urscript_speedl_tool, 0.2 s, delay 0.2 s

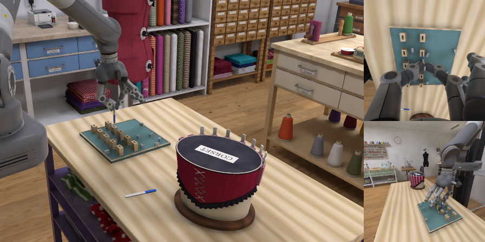R -232 608 1428, 6 100 4, 80 -7 59, 0, tips 0 -11 175, 30 101 174, 0 9 177, -30 105 172. Base. Camera 1520, 2 42 91, 100 -4 0

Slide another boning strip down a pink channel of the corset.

speedl(in_tool([-0.138, 0.012, -0.064, -0.10, -0.05, 0.47]), a=5)
rq_move(255)
set_thumb([0.000, 0.000, 0.000])
set_index([0.000, -0.005, -0.001])
set_middle([0.000, 0.000, 0.000])
set_ring([0.000, -0.012, 0.009])
set_base([0.000, 0.000, 0.00])
